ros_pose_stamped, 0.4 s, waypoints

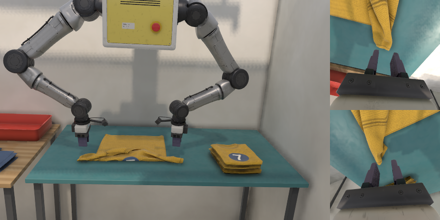R 12 -190 102, 13 -1 -99, 98 -18 13, 32. L -21 252 103, 13 0 -99, -99 -1 -13, 32. Base. Camera -1334 -50 668, 96 -5 -29, -4 -100 5
right_pose: {position: {x: 0.0116, y: -0.1903, z: 0.1020}, orientation: {x: 0.765, y: 0.640, z: 0.045, w: 0.047}}
right_gripper: {position: 0.0322}
left_pose: {position: {x: -0.0214, y: 0.2517, z: 0.1027}, orientation: {x: -0.709, y: 0.702, z: -0.046, w: 0.045}}
left_gripper: {position: 0.0315}
base: {forward: 0.0000, left: 0.0000, turn_left: 0.000}

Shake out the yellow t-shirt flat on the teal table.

right_pose: {position: {x: 0.0316, y: -0.1781, z: 0.1194}, orientation: {x: 0.790, y: 0.613, z: 0.001, w: -0.001}}
left_pose: {position: {x: -0.0132, y: 0.2410, z: 0.1191}, orientation: {x: -0.710, y: 0.704, z: -0.002, w: 0.001}}
